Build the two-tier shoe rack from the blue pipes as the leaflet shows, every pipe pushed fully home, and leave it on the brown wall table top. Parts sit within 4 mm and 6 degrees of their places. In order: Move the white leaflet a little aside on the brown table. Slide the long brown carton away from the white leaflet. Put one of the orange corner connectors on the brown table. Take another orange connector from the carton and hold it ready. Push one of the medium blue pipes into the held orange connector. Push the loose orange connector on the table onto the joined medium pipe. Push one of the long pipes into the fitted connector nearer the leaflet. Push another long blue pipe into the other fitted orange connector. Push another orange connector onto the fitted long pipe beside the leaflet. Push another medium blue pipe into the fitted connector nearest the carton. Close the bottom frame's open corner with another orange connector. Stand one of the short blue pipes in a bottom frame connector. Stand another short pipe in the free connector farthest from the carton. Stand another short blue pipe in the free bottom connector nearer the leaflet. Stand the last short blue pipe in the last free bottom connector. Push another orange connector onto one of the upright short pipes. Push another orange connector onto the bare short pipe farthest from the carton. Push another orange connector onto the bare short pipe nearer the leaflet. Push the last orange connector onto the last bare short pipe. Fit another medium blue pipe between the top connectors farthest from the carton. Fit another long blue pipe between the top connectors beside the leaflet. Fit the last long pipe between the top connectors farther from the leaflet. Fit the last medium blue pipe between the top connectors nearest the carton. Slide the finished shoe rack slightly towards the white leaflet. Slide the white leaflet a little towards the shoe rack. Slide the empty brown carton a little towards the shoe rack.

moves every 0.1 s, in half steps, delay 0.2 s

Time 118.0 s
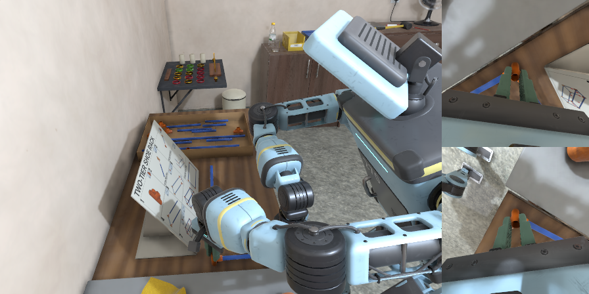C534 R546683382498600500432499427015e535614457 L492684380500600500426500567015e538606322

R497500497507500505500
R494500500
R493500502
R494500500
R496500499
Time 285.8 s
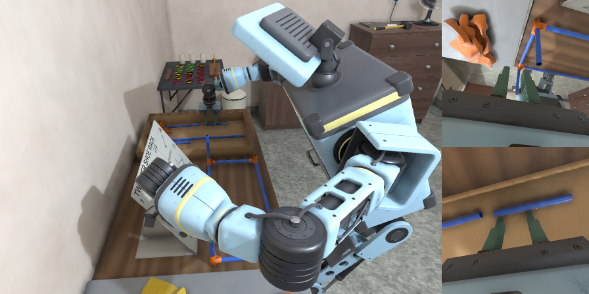C534 R484690588500600500600500504040e558612582 L493646369550587502497499600022e526595320

R498512510
R500510500
R501508492
R501508486
R500508483
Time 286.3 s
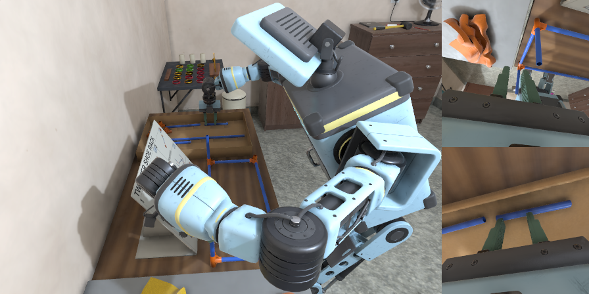C534 R484690590500600500600500504040e557612582 L493646369549587502497499600022e527595320

R501508481
R501506481
R500504483
R500498483
R501490486
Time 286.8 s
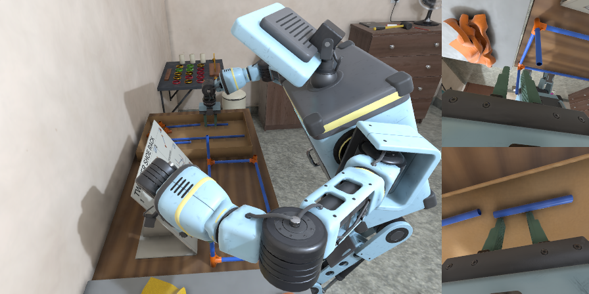C534 R484691585500600500600500504040e558612582 L493646369550587502497499600022e526595320

R500484489
R500488494
hold
hold
hold
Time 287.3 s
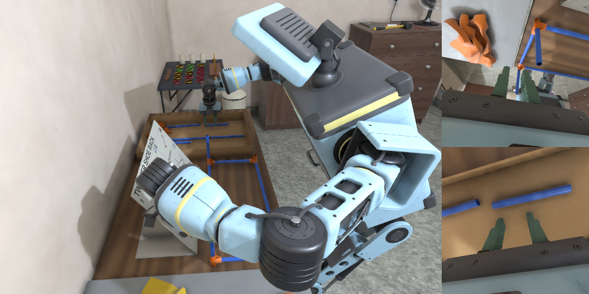C534 R484688582500600500600500504040e559612582 L493646369549587502497499600022e527595320

R511494517
R522488532
R525492542
R520498542
R518502541501500498500
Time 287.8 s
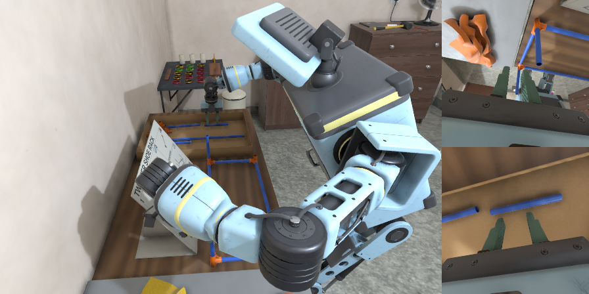C534 R487687587500600500600500504040e561611583 L493646369549587502497499600022e526595320

R516508536
R510518523
R505524510
R501522498
R500516489
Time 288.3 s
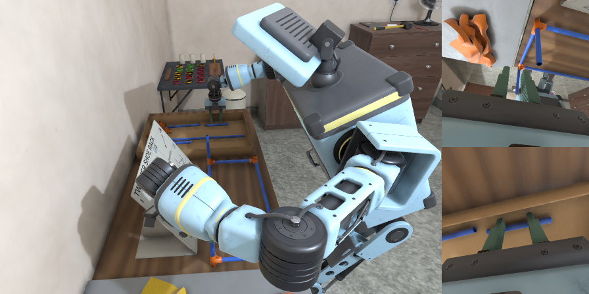C534 R491690596500600500600500504040e563611584 L493646369549587502497499600022e527595320

R500508483
R501502481
R500500483
R500500483
R501500481
